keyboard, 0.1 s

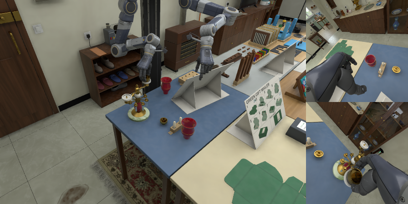R -46 675 1095, 1 100 -1, -52 0 -85, 42, tips 9 16 124, 24 73 125, 7 73 125, -10 43 56, -22 42 51. L 255 574 967, -18 98 -2, -8 0 100, 48, tips 15 -4 124, 15 -89 125, 6 -44 74, -10 -40 66, -21 -40 59. Base. Camera 917, 0 63 78, 100 0 0

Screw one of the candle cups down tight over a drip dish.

R> d1 e5 x15
